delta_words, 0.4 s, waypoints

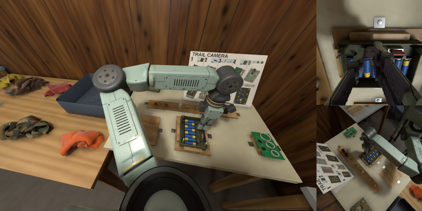R 215 427 291, 0 100 0, -17 0 -99, 14. Base. Camera 489, 0 71 70, 100 0 0

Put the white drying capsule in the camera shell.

R up 7 tipaway 0 close 5
